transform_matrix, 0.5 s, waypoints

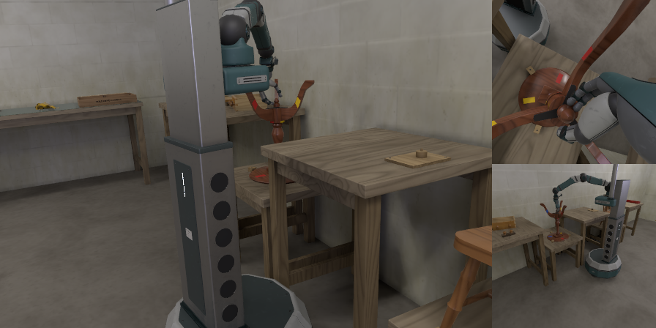R 553 427 956, 54 -27 -80, -71 37 -60, 39, tips 15 20 124, 24 74 125, 6 73 125. Base. Camera -637 -1131 1154, 52 81 -26, 83 -55 -6
matrix: -0.456 -0.709 0.538 0.553 -0.890 0.366 -0.272 0.427 -0.004 -0.603 -0.798 0.956; gripper: 0.039; thumb: 0.015 0.020 0.124; index: 0.024 0.074 0.125; middle: 0.006 0.073 0.125
base: 0.000 0.000 0.000

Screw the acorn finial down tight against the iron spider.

matrix: 0.458 -0.709 0.536 0.553 -0.889 -0.369 0.272 0.423 0.005 -0.601 -0.799 0.956; thumb: 0.014 0.019 0.124; middle: 0.006 0.073 0.126
